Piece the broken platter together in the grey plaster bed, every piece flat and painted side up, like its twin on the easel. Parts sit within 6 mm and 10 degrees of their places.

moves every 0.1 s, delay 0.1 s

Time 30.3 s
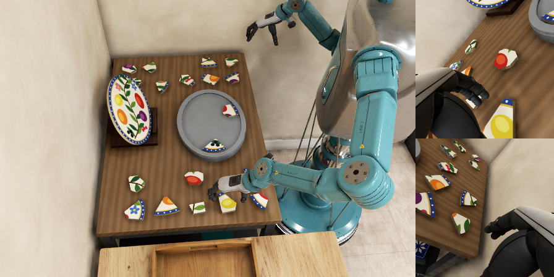C551 R562748581500600500403500524096t515488623i521606624m504606625e642739559 L523766402500600500599500488077t515499625i524408626m506408626e590674360

L499519499t500496500i499503500m500504500
L499519500m500504500
L500514500t500496500i500503500m500505500
L500507500t500496500i500503500m500505500
Lt500496500i500503500m500505500
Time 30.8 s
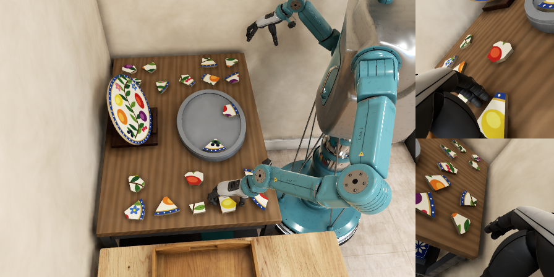C551 R562748581500600500403500524096t515488623i521606624m504606625e642739559 L522773402500600500599500488069t515495625i523411626m506412626e592683361

Lt500496500i500503500m500505500
Lt500496500i500503500m500505500
Lt500496500i500504500m500505500
Lt500496500m500506500
Lt500496500i500504500m500506500
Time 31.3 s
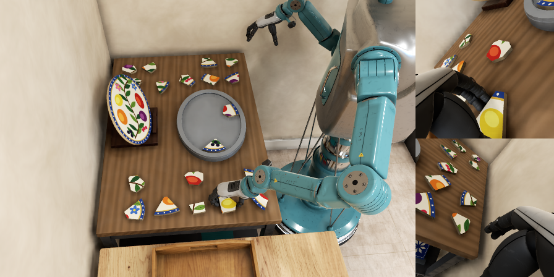C551 R562748581500600500403500524096t515488623i521606624m504606625e642739559 L522774402500600500599500488056t515489625i523416626m506420626e593683361

Lt500496500i500504500m500506500
Lt500501500i500504500m500501500
Lt500497500i500500499m500502499
Lt501492499i500501499m500503498
Lt501488499i500503500m500505499
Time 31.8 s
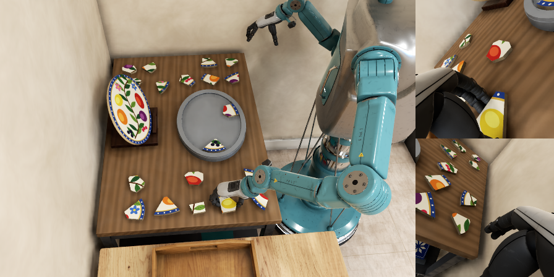C551 R562748581500600500403500524096t515488623i521606624m504606625e642739559 L522774402500600500599500488052t515488625i523419625m506424626e593683361

Li500504500m500505499
Lt500489499i500506500m500507499
hold
hold
L500488501500499500500
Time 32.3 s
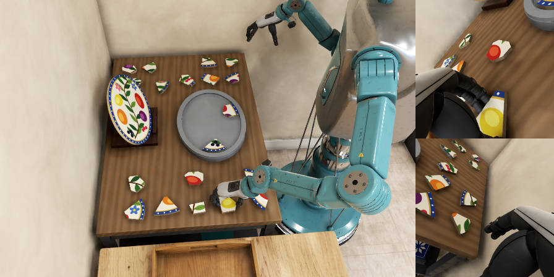C551 R562748581500600500403500524096t515488623i521606624m504606625e642739559 L522774402500600500599500488050t515487624i524419625m506425626e593683361

L499476503500496500500
L496471515500490500500
L491472527500485500500
L487480536500482500500
L485490542500482500500
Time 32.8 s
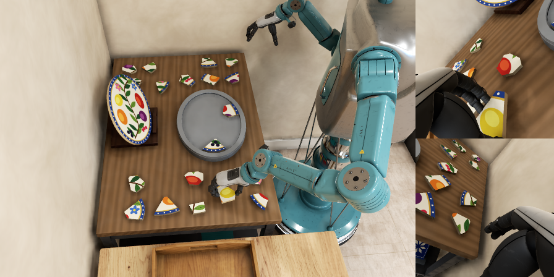C551 R562748581500600500403500524096t515488623i521606624m504606625e642739559 L519761409499600500600501505050t515487624i524419625m506425626e591689363

L484496545500482500500
L484499545500481500500
L485500545499481500500e473546555
L485500546499482500500e471535557
L484500546500482500500e472527559
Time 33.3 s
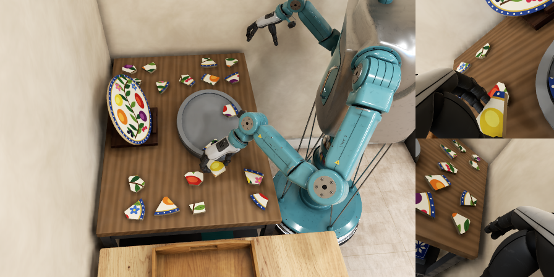C551 R562748581500600500403500524096t515488623i521606624m504606625e642739559 L511760433500600500592500539050t515487624i524419625m506425626e579718390

L485500545500481500500e474520561
L485500545500482500500e476512561
L485500545500482500500e477505561
L485500545500482500500
L485500545500482501500
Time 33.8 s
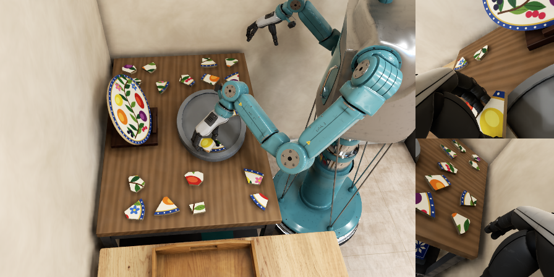C551 R562748581500600500403500524096t515488623i521606624m504606625e642739559 L502760458500600500573500568050t515487624i524419625m506425626e566724423

L484500545500482501500
L484501544500482500500
L487508538500483500500
L491514528500486500500e491476543
L496511514500492501500e494484522
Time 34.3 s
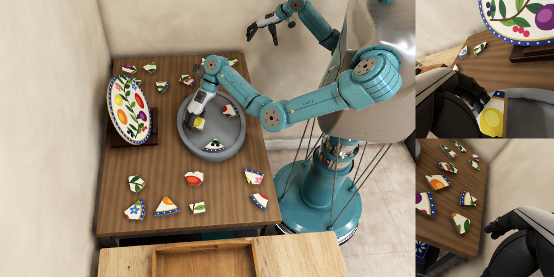C551 R562748581500600500403500524096t515488623i521606624m504606625e642739559 L494762480500600499547500588050t515487624i524419625m506425626e558713454

L499504504e498494506
L500501500
hold
L500501499
L500504499
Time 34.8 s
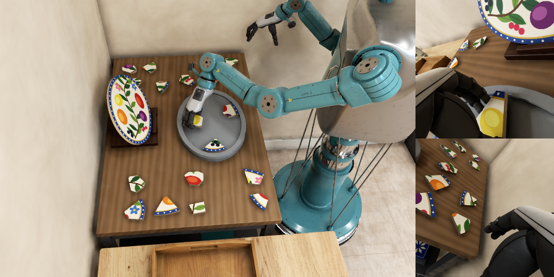C551 R562748581500600500403500524096t515488623i521606624m504606625e643739559 L493764482499600499543501590050t515487624i524419625m506425626e557711455

L500507498
L500509499t502489499e498499499
L500508500e497498499
L500505500e498499500
hold
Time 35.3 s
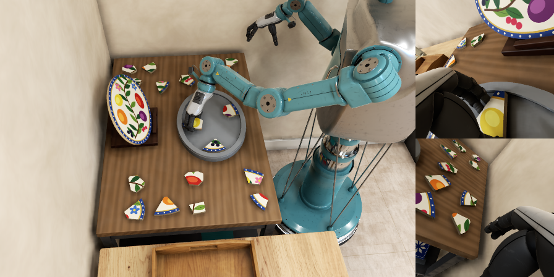C551 R562748581500600500403500524096t515488623i521606624m504606625e643739559 L493768482500600499543501590050t516487624i524419625m506425626e557711455

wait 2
Lt500494500i500502500m500503500
L500501500t499500500i500501500m500501500
Lt500501500i500499500m500499500
L500499500t500501500i500498500m500498500e497498498
L500489499t500502500i500497500m500497500e494497493
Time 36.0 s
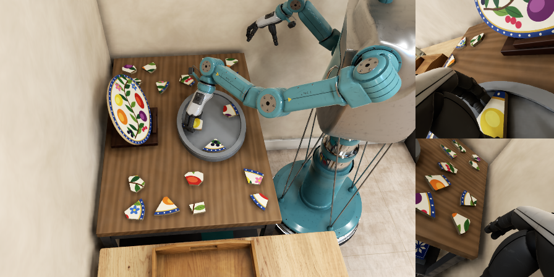C551 R562748581500600500403500524096t515488623i521606624m504606625e643739559 L493768482499600499543501590053t516489625i524418625m506424626e557711454

L499479494t500503500i500497500m500497500e493499487
L498480477500502500500t500505500i500495500m500490500e495506472
L497487459500503500500t500503500i500497500e497511456
L499494449500503499500m500494499
L501499447500503499500
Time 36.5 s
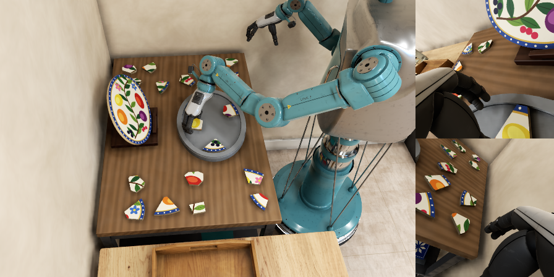C551 R562748581500600500403500524096t515488623i521606624m504606625e643739559 L492760470499600500546501589064t516493625i524413626m506414626e555714437

L504500448500504500500t499500500
L508500448500504500500
L513500448500503499500
L517500450500503499500e518501449
L522500453500504500500e522498448
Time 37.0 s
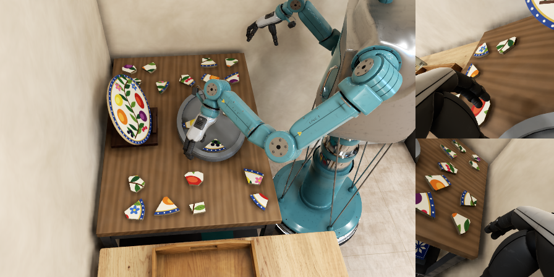C551 R562748581500600500403500524096t515488623i521606624m504606625e642739559 L496760444500600500551500586065t515493625i524413626m506413625e561718415

L527500455500504500500e526496450
L532501458500503500500e530493453
L536500462500503500500e531489455
L540500466499503499500
L543501470500504499500
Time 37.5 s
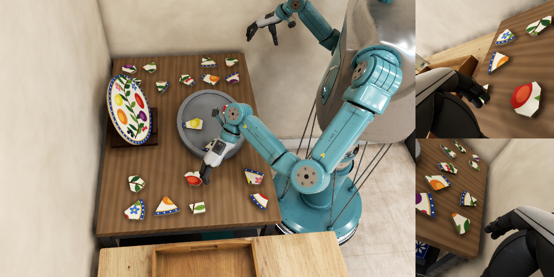C551 R562748581500600500403500524096t515488623i521606624m504606625e642739559 L514760419499600500557500582065t515493625i524413626m506413625e580713383

L546500474500504499500
L548500478500503499500
L549502481500503500500e524463468
L548505484500503500500e518460472
L539513489500503499500e515475484
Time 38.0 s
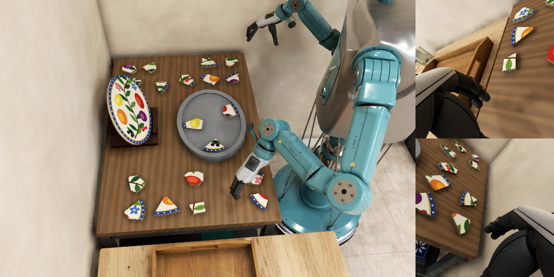C551 R562748581500600500403500524096t515488623i521606624m504606625e642739559 L540760407499600500563501578065t515493625i524413626m506413625e595696365

L527519494500503499500e514493494
L514515497
hold
hold
hold
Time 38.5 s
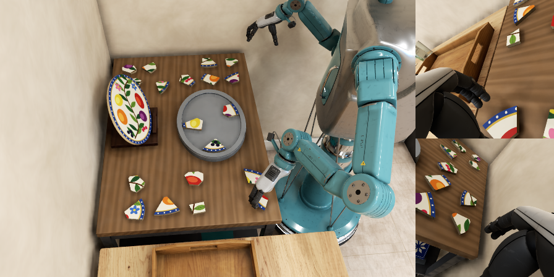C551 R562748581500600500403500524096t515488623i521606624m504606625e642739559 L550766405500600500566500575065t515493625i524413626m506413625e599694363

L500510500t500496500i500505500m500505500
L500519499
L500519500t500496500i500505500m500505500
L500513500t500496500i500505500m500505500
L500507500i500505500m500505500
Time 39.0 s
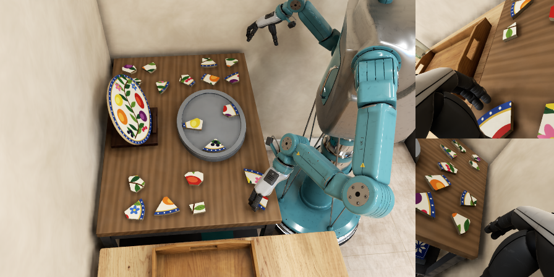C551 R562748581500600500403500524096t515488623i521606624m504606625e642739559 L550773405500600500565500576056t515489625i524419626m506418625e601699365

Lt500496500i500505500m500505500
Lt500496500i500505500m500505500
Lt500496500i500505500m500505500
Lt500495500i500506500m500505500
Lt500495500i500506500m500505500
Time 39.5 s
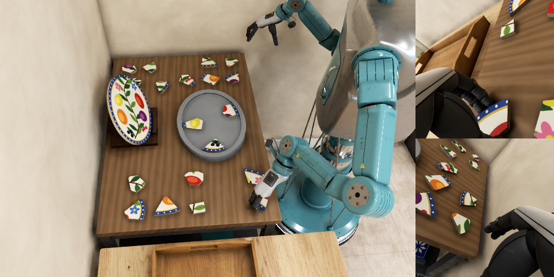C551 R562748581500600500403500524096t515488623i521606624m504606625e642739559 L550774405500600500566500576044t515485625i524426626m506426625e601699365

Lt500499500i500506500m501500500
Li500506500m500499500
Lt500495499i500502499m500502499
L500501500500500499500t501490499i499503499m500505499
Lt501486498i499504499m500506499
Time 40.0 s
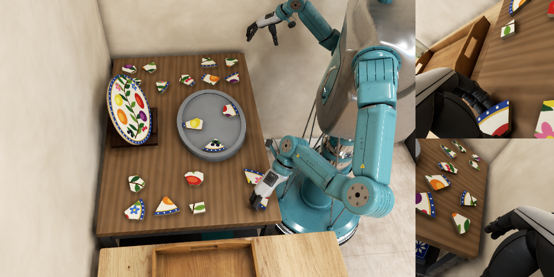C551 R562748581500600500403500524096t515488623i521606624m504606625e642739559 L550774405500600500566500576040t515484625i524430626m507427625e601699365

Lt501488498i499505499
L500498500t501488498i499506499m499506499
L500488500500501500500
L499476504500502500500m500506498
L495470518500507500500
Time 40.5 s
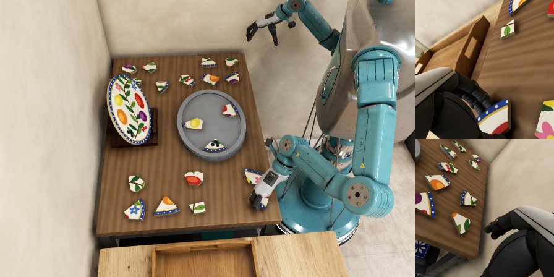C551 R562748581500600500403500524096t515488623i521606624m504606625e642739559 L550770405500600500566500575039t515483624i524430626m506428626e600696364

L491471533500512500500
L488481544500514500500
L487491550500514500500e486540529
L486497553500514500500e482540535
L486499554500514500500e481535537
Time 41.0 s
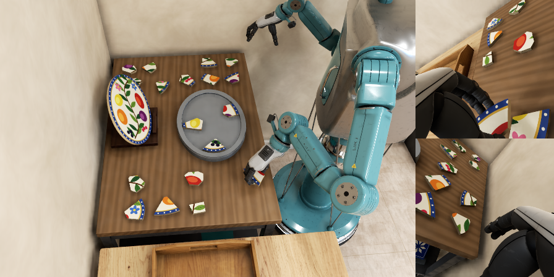C551 R562748581500600500403500524096t515488623i521606624m504606625e642739559 L544760426501600500581500558039t515483624i524430626m507428625e593712375

L486500554500514500500e480530538
L486500553501514500500e480524538
L487500553501514500500e480520538
L487500553501515501500e479515538
L486500553501515501500e479511538
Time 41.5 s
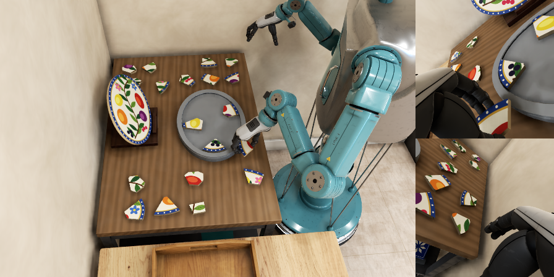C551 R562748581500600500403500524096t515488623i521606624m504606625e642739559 L536760454501600500594500535039t515483624i524430626m507428625e582724397

L486500552501514500500e480508538
L486500552500514500500e481505539
L487500553500514500500e482502538
L487500553501514500500e483499538
L487500552501514500500e484497537
